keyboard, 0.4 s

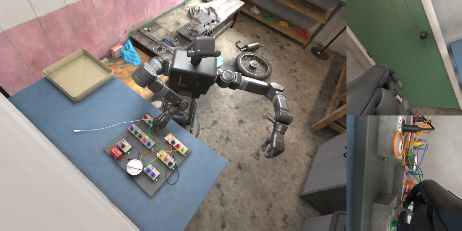R 8 1032 559, -81 58 7, -14 -7 -99, 1, tips 17 34 106, 18 56 108, 6 45 63, -10 44 56, -22 42 51. L 615 912 355, -26 91 -34, 12 38 92, 11, tips 17 -29 106, 17 -65 108, 6 -44 74, -10 -40 66, -21 -39 59. Base. Camera 1103, 11 85 52, 99 -13 0

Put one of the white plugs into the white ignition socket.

R> d2 f1 x1 index 0 -1 0 L> x1
